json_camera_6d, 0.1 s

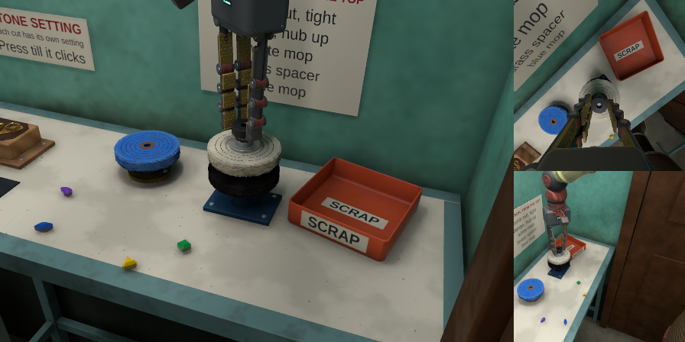R -15 -68 613, -3 83 56, 53 49 -70, 31. Camera 424, 3 -83 -55
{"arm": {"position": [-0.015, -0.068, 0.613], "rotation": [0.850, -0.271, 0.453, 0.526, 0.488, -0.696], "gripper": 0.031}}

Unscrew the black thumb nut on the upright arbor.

{"arm": {"position": [-0.015, -0.068, 0.612], "rotation": [0.496, -0.474, 0.728, 0.868, 0.304, -0.393], "gripper": 0.022}}
